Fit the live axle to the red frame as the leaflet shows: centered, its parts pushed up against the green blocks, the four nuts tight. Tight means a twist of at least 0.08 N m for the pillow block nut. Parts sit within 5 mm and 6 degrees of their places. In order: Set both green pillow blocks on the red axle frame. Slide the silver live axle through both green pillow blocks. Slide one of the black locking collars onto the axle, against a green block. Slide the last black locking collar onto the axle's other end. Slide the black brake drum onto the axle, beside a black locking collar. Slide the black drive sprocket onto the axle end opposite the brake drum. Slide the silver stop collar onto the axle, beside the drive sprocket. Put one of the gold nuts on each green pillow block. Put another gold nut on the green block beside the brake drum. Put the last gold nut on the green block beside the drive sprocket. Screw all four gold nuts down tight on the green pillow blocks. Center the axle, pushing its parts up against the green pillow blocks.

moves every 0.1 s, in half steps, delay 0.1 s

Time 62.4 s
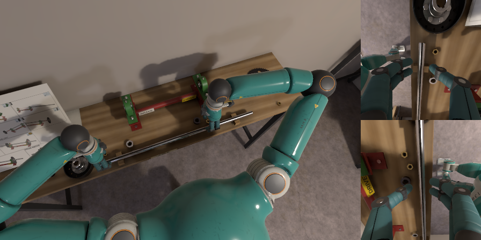C565 R529686334500600501535501406034t500474646i512525646m488525647e605623337 L427686297500600500466500594034t500526645i512475646m488475646e382633238

hold
hold
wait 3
R501500502 L501500502
hold
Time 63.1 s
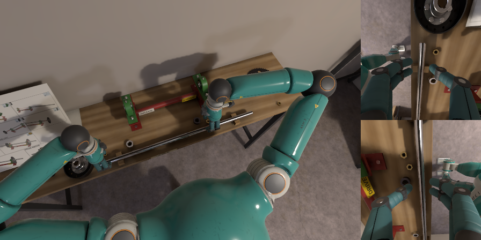C565 R529686334500600500534500406034t500474646i512525646m488525647e605624337 L427686297500600500466500594034t500526645i512475646m488475646e382633238

hold
hold
R500524500 L501524502
R502546499 L500546504
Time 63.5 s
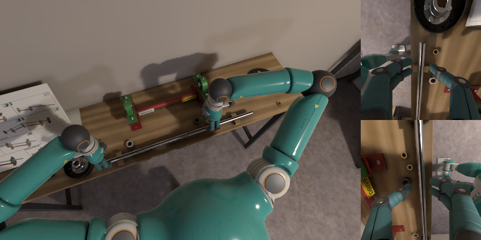C565 R529686335500600500534500406034t500474646i512525646m488525647e605624337 L427687297500600500466500594034t500526645i512475646m488475646e382633238

R502552499499500498500 L498552505
R499544498 L500544504
R499538498 L501538502
R502534499 L500534500
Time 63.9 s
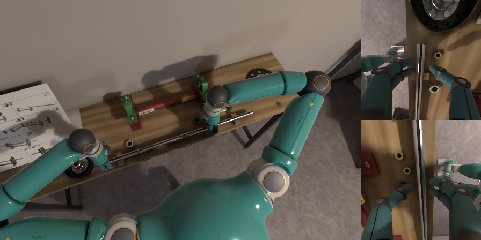C565 R529696334500600500534500406034t500474646i512525646m488525647e604627339 L427697298500600500466500594034t500526645i512475646m488475646e381635239

R500532500 L500532500
R500530500 L500530500
R500518500e496500502 L500518500
L500506500
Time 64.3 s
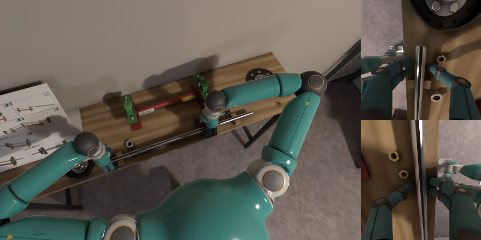C565 R530703334500600500535499406034t500474646i512525646m488525647e603630341 L427704298500600500466500594034t500526645i512475646m488475646e380637240

R500500500
hold
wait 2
Rt500505500i500496500m500495500 Lt500495500i500504500m500504500
hold
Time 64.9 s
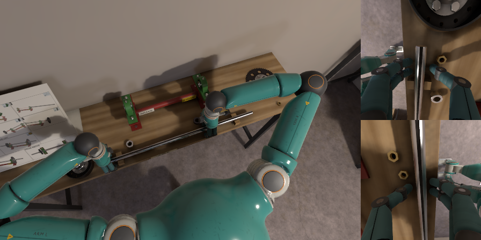C565 R530703334500600500535500406034t500474646i512525646m488525647e603629341 L427704298500600500466500594034t500526645i512475646m488475646e380637240

Rt500505500i500496500m500495500 Li500504500m500504500
Rt500505500i500496500m500495500 Lt500495500i500504500m500504500
Rt500505500i500496500m500495500 Lt500496500i500504500m500504500
Rt500505500i500496500m500495500 Lt500496500i500504500m500504500
